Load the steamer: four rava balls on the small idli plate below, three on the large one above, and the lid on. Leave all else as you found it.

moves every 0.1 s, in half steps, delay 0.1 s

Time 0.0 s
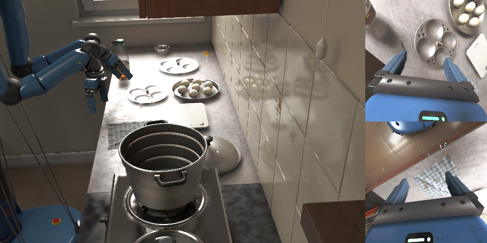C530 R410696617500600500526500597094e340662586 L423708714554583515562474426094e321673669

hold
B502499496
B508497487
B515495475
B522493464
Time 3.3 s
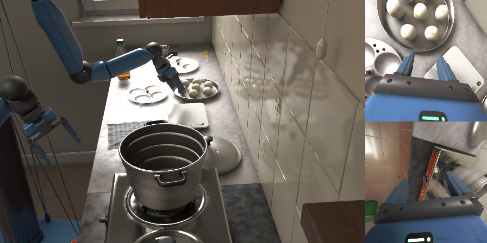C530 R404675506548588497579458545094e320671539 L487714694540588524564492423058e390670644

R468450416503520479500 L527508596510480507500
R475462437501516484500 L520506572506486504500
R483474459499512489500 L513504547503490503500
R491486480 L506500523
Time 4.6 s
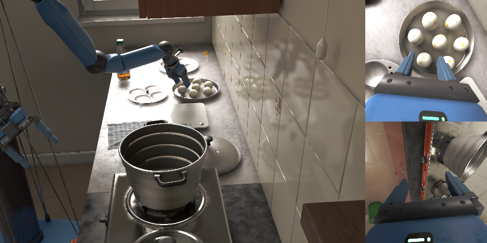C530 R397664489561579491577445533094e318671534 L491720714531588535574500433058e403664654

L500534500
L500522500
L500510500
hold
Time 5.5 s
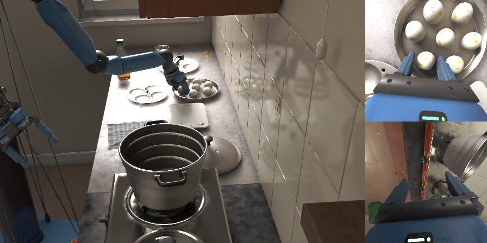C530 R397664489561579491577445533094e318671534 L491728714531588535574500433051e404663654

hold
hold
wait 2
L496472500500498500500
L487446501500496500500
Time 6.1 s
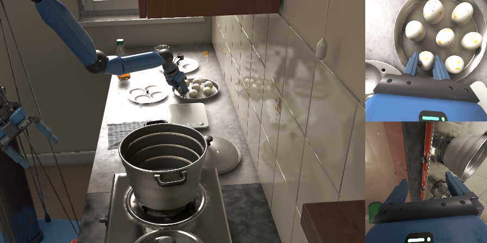C530 R397664489561579491577445533094e318671534 L491727714531588535574500433038e404663654

L455448503498490501500
L420466504496482502500
L401484504496482502500
L395496507497484503500
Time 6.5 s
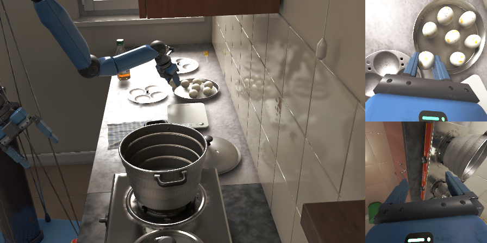C530 R397664489561579491577445533094e318671534 L479717714528589536580499440038e397667651

L395502507497486503500
L395502507496486502500
L395504507496484502500
L399502505497484503500
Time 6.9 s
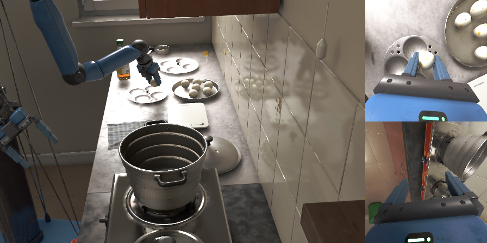C530 R397664489561579491577445533094e318671534 L455718716522590536586499449038e382672645

L404500503499486503500
L418498498499488503500
L453500498
L487500500
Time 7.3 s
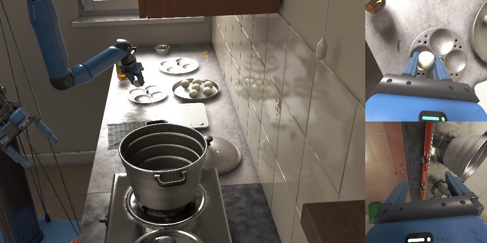C530 R397664489561579491577445533094e318671534 L436718716517591537591500458038e371673638

L500500500
hold
L500502500
L500510500
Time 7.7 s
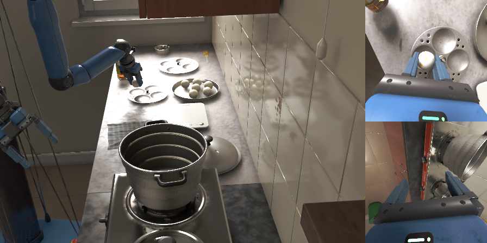C530 R397664489561579491577445533094e318671534 L436718716517591537591500458038e371673637

L499520503
L499530503
L501536502
L500530500500498500500
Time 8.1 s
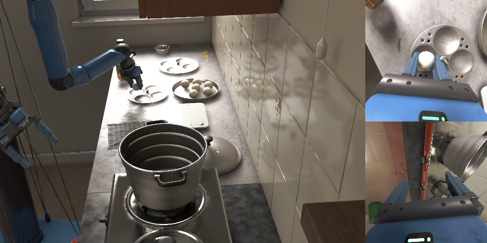C530 R397664489561579491577445533094e318671534 L436723716517591537591500458038e371673637

L499518498500498500515
L499508498
hold
hold
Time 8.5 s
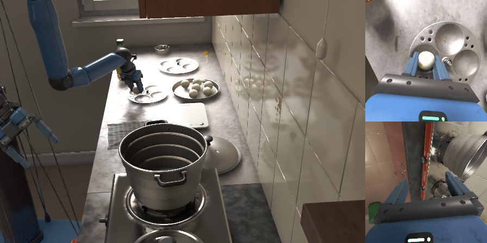C530 R397664489561579491577445533094e318671534 L436727716516591537591500459038e370673637

hold
hold
L501496502
L501478502500504500500
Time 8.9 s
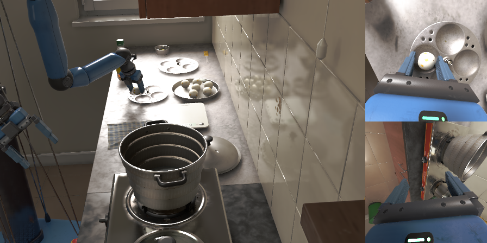C530 R397664489561579491577445533094e317671534 L436727716517591537591500459053e370673637

L504456500502506499505
L524446495502508499500
L550450490501510497500
L576468487503510497500
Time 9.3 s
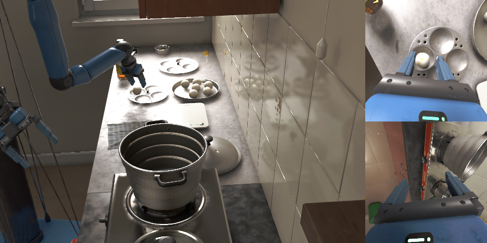C530 R397664489561579491577445533094e318671534 L439717716519591537589500454053e371673637

L590486485504510498500
L598498483502510499500
L597502481502510499500
L595502482503510497500
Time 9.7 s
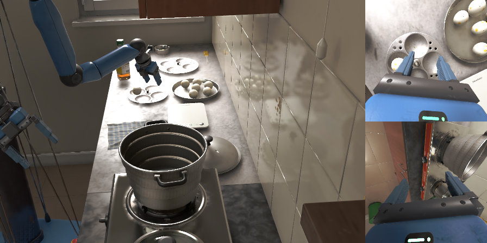C530 R397664489561579491577445533094e317671534 L460715712523590537585500448058e380672643

L597502481503510497500
L597502481501512497500
L595502482501512497500
L595504482504510498500
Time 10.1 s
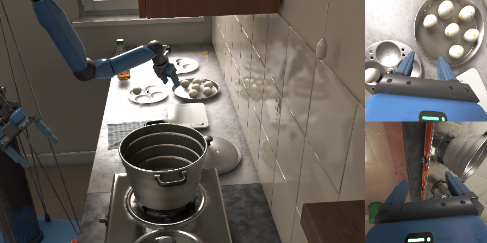C530 R397664489561579491577445533094e318671534 L481715708527589537580500441058e393669648

L595504482504510498500
L593502481503512497500
L582500482503512497500
L547498487501508497500
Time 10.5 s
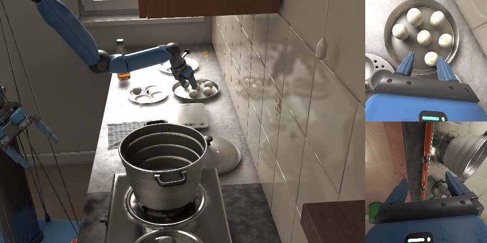C530 R397664489561579491577445533094e318671534 L502717704532587537575501434058e408662651

L514498496
hold
hold
hold
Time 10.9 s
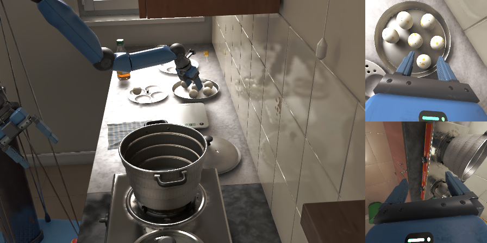C530 R397664489561579491577445533094e318671534 L506716703533587536574500432058e412660652

hold
L498502501500494500500
L496504500500486500500
L495508498500476500500
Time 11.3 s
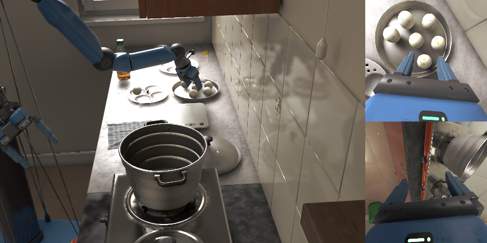C530 R397664489561579491577445533094e317671534 L505717703532587537576500435058e412660652

L493516499500472500500
L495530498500480500500
L497544499498490501500
L500540500
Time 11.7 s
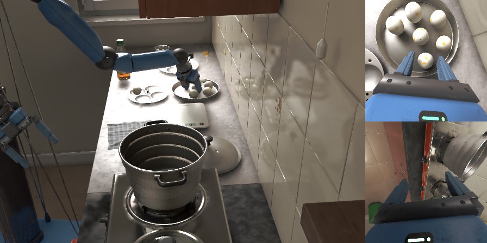C530 R397664489561579491577445533094e318671534 L504722703525587542586500448058e415658651

L500528500
L497516499
hold
hold
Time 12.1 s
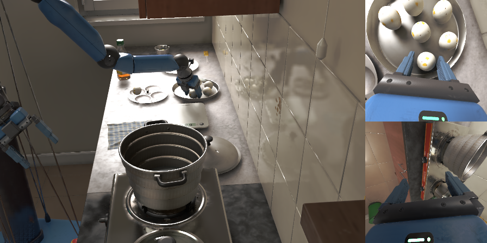C530 R397664489561579491577445533094e318671534 L504728703525587542586500449058e417657652

L500498500500500500481
hold
hold
hold
hold
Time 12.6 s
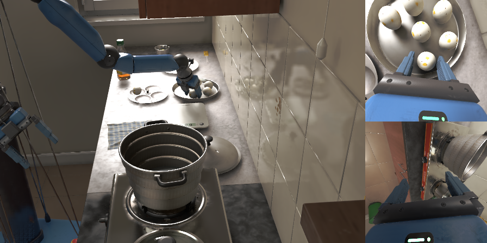C530 R397664489561579491577445533094e318671534 L504728703525587542586500449051e417657652

hold
hold
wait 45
L496472502
L487448506
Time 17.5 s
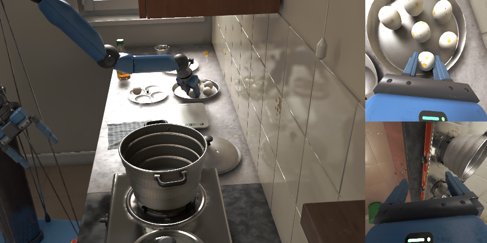C530 R397664489561579491577445533094e318671534 L504728703525587542586500449039e417657652

L459450517498498501500
L430466530497496503500
L414482538495498504500
L407494541495498503500
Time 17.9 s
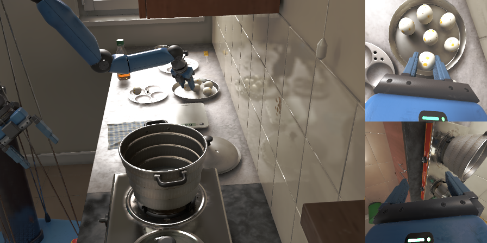C530 R397664489561579491577445533094e318671534 L496718706523588541587500450039e408662651

L405502542496498502500
L407502541
R500500500 L408502540497498503500
L408502540
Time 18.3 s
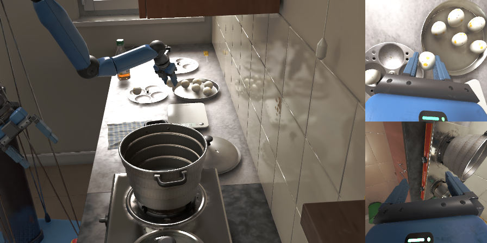C530 R397664489561579491577445533094e318671534 L475718715522590538587500451039e394668650

L410500539496498502500
L417500534496496502500
L450498521
L485500505499500503500
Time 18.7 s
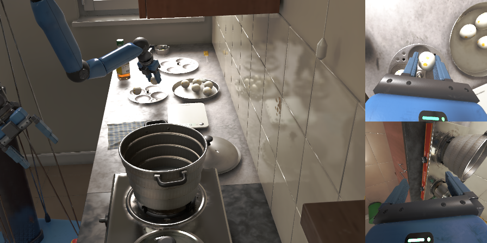C530 R397664489561579491577445533094e317671534 L455718724520591536588499452039e385671649

L500500500
hold
L500500500
L487502501
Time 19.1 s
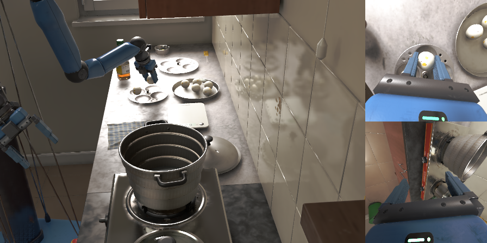C530 R397664489561579491577445533094e317671534 L453718725519591536588500452039e384671649

L476508505
L479524503
L491540500
L497538499
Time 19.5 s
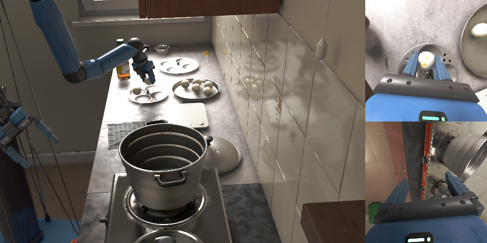C530 R397664489561579491577445533094e317671534 L450720725519591536588500452039e382671648

L500526500500500500514
L500512500
L500502500
hold
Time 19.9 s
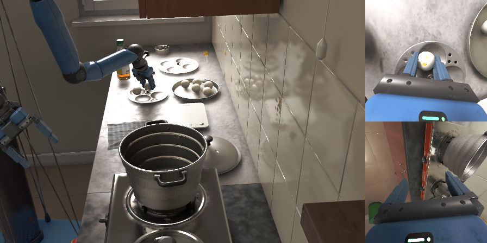C530 R397664489561579491577445533094e317671534 L450727725519591536588500452040e382671648

hold
hold
L500496500
L500478500
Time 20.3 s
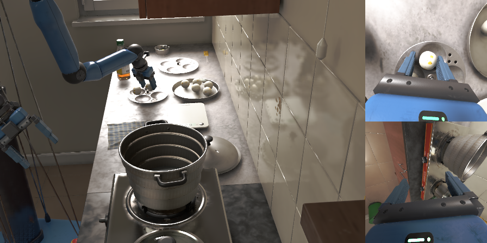C530 R397664489561579491577445533094e317671534 L450727725519591536588500452053e382671648

L505458502502498499504
L527450505502490499500
L551454510502482499500
L572472513502478499500
